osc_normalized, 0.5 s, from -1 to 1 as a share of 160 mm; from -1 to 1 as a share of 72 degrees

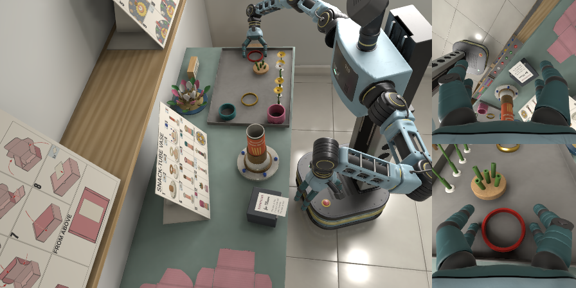R 333 -534 30, 23 78 -58, 96 -29 0, 95, tips 18 -56 131, 19 56 131, -19 56 131, -19 -55 131. L 369 428 297, 0 0 -100, 96 28 0, 112, tips 19 66 131, 19 -66 131, -19 -66 131, -19 66 131. Base. Camera 643 913 1362, 0 -58 -81, -97 20 -14

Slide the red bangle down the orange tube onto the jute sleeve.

[-0.001, 0.002, 0.002, 0.000, 0.000, 0.000, -0.26, 0.000, 0.075, -0.004, 0.000, -0.078, -0.004, 0.000, -0.060, -0.002, 0.000, 0.057, -0.003, -0.001, 0.003, -0.001, 0.000, 0.000, 0.000, -1.00, 0.000, 0.000, 0.000, 0.000, 0.000, 0.000, 0.000, 0.000, 0.000, 0.000, 0.000, 0.000, 0.000, 0.000, 0.000]
